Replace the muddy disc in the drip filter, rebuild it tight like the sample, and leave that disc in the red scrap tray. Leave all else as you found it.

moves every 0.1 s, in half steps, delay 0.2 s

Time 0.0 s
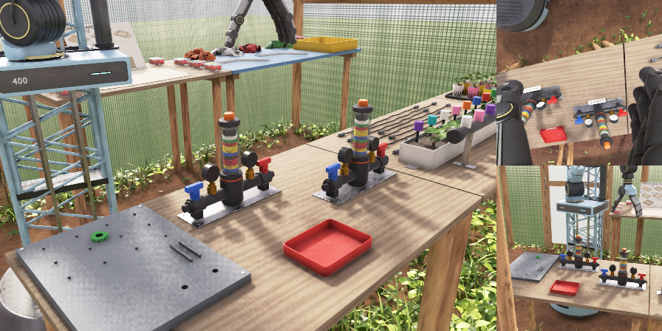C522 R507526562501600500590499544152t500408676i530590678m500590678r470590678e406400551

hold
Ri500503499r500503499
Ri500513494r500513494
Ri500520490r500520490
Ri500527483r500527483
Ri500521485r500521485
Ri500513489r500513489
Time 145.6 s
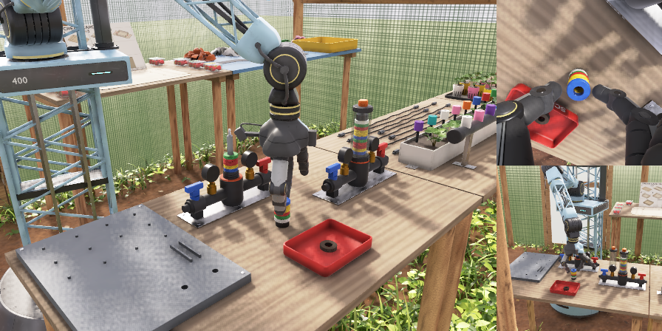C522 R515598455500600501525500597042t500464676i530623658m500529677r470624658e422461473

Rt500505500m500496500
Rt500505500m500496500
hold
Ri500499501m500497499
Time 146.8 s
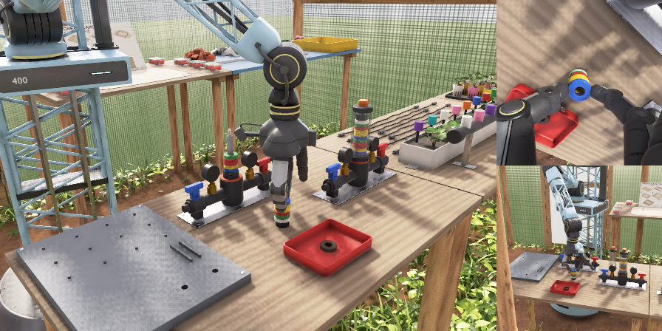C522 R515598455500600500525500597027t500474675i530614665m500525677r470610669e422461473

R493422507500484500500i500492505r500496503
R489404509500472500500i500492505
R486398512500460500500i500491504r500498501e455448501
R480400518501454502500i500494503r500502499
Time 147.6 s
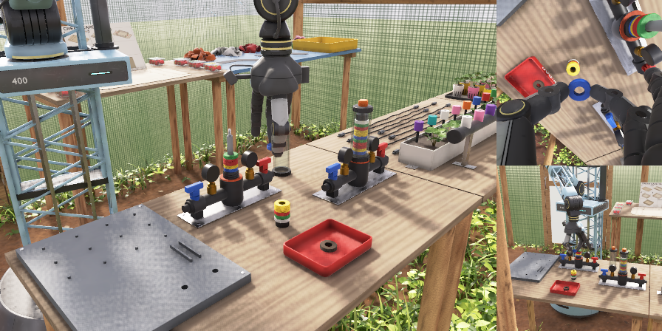C522 R510565459500600500486500599027t500474675i530596676m500524677r470604673e409442475

R431494567503450501500
R429502570502454499500
R433504565501458502500e453472502
R447508551501466502500
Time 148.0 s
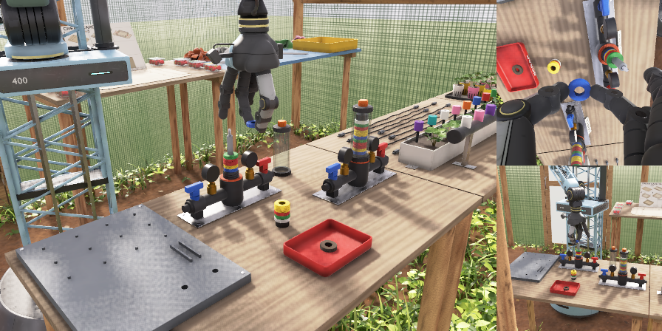C522 R499558470500600500450500587027t500474675i530595676m500524677r470606672e397432477

R469514530503478501500
R485514514503490501500
R495508503501496502500
R498502501
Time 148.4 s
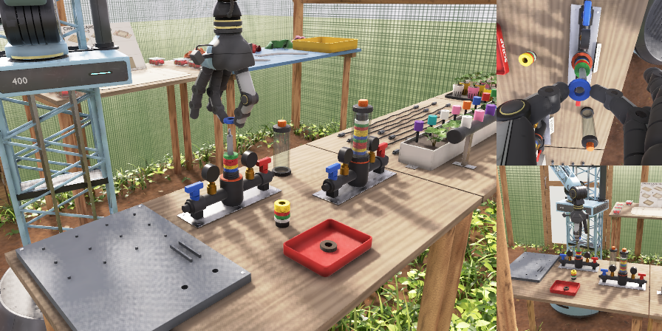C522 R487560481501600499430501571027t500474675i530595676m500524677r470606672e390427477

hold
hold
R502510499
R502520499
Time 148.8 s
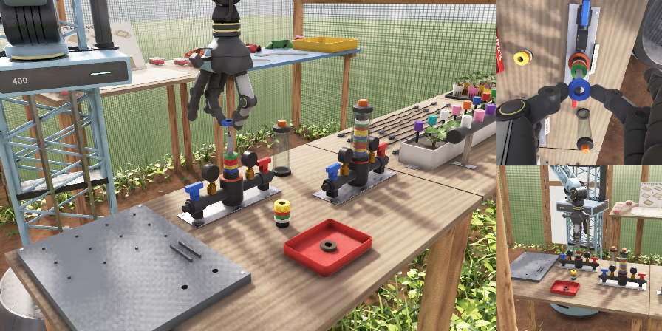C522 R487561482500600500428500570027t500474675i530595676m500524677r470606672e390428477

R502528499
R500530500
R498524501
R500518500
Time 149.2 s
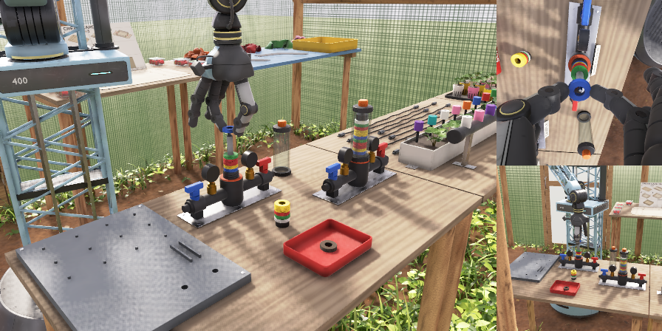C522 R487565482500600500428500570027t500474675i530595676m500524677r470606672e392430476

R500524500
R500536500
R500542500
R500538500
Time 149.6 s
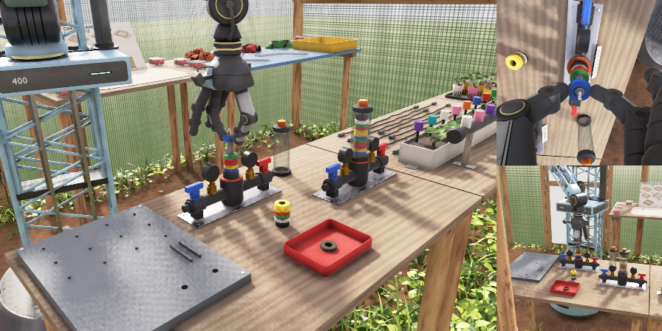C522 R487571482500600500428500570027t500474675i530595676m500524677r470606672e394432475

R500530500
R500518500
hold
R500502500
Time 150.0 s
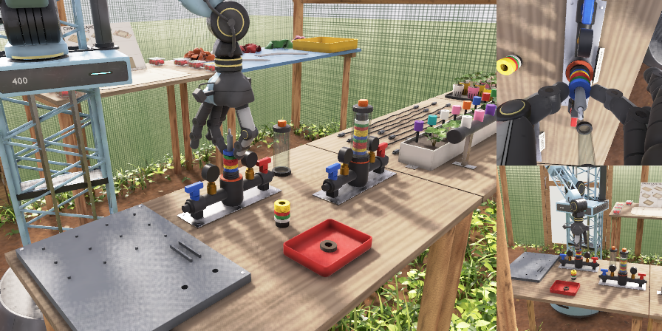C522 R487579482500600500428500570027t500474675i530595676m500525677r470606672e397437473

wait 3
R500500500t500506498i500499500m500491497
Rt500502499i500499500m500497499r500501500
Rt500499500i500501500m500501500
Ri500501500
Rt500499500r500500501
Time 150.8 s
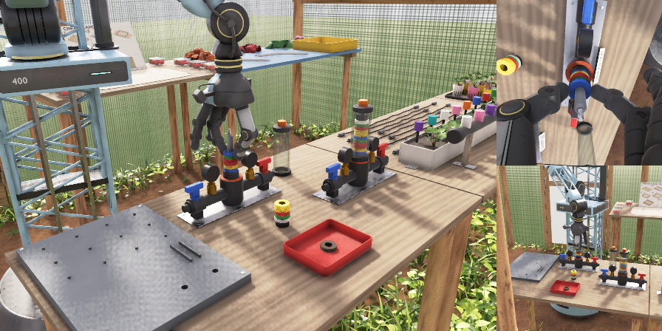C522 R487579482500600500428500570028t500474675i530594676m500525677r470606672e397437473

Rt500499500m500501500r500500501
Rt500497500m500503500
Rt500495500m500504500
Ri500507497m500503500r500505497
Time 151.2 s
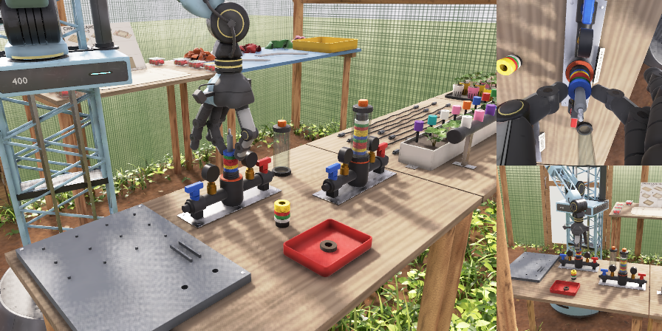C522 R487579482500600500428500570031t500472676i530596676m500527678r470606671e398437473

Ri500517490r500512492
R500496500t500498500i500517490m500501500r500512492
R500482500t500497500i500515490m500503500r500511491
R500466500i500513490r500509492
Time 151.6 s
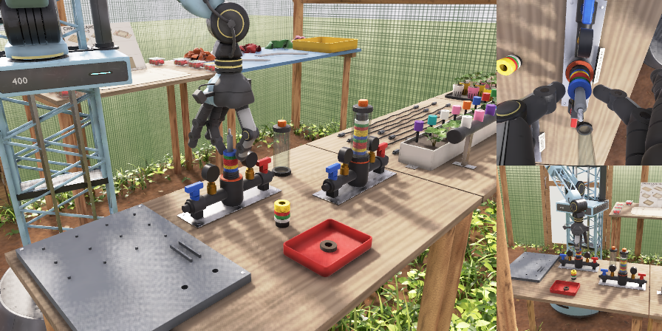C522 R487579482500600500428500570039t500468676i530606671m500530678r470613667e398437473

R500448500i500510492r500507494
R500436500i500507494
R499432498
R502434496500502500500
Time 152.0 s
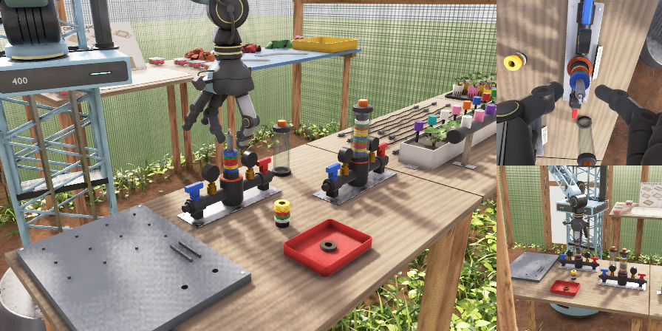C522 R487570482500600500428500570044t500465676i530622659m500533678r470623658e395433475

R515446486500510500500i500501499
R531462470501520502500
R551484450501532502500
R567502435500544500500
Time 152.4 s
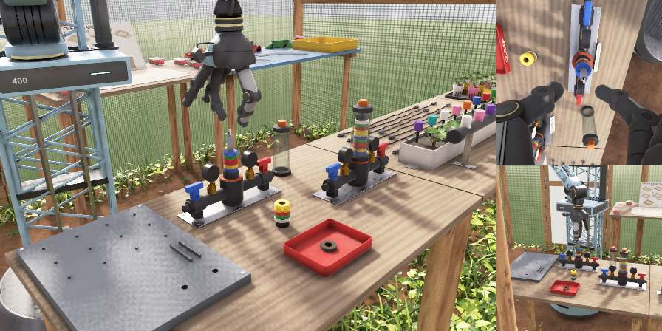C522 R489557480500600500432500573045t500465676i530624657m500533678r470624657e390427478

R572512431499552498500e553546487
R567520435499554498500
R555544442499554498500
R546570453497554499500
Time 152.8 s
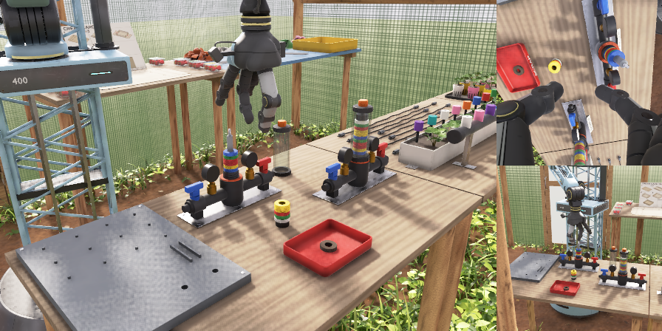C522 R502557468500600501456499590045t500465676i530625657m500533678r470624657e399434476

R533590466497554499500
R522598479497554499500
R515600486497546499500
R512596490499536498500
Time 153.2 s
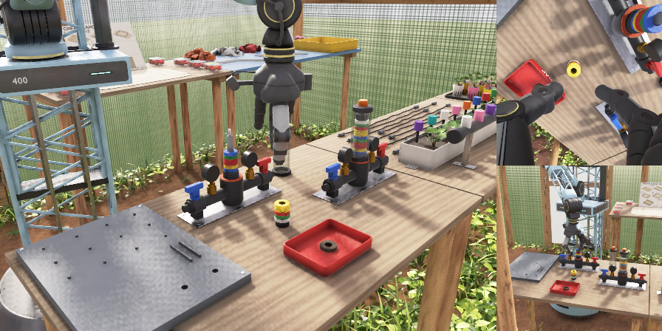C522 R512573457499600501501499600045t500465676i530625657m500533678r470624657e412446475

R507586493499522498500
R502572496499510498500
R500554500
R498534501
